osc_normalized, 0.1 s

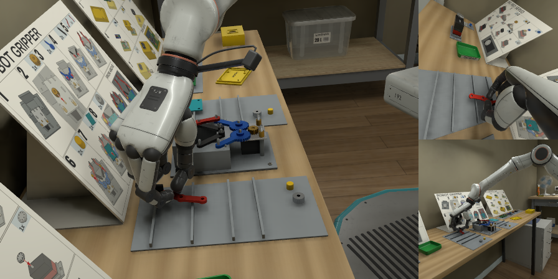R 793 115 818, 0 0 -100, 82 57 0, 0, tips 24 53 155, 26 79 157, 9 62 92, -14 58 82, -31 59 74. Camera 914 695 1255, -28 -82 -50, -93 36 -9

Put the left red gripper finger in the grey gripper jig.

[-0.035, -0.044, 0.046, 0.000, 0.000, 0.000, 1.00, 0.000, 0.000, 0.000, 0.000, 0.000, 0.000, 0.000, 0.006, -0.007, 0.003, 0.008, -0.006, -0.002, 0.004, -0.010]
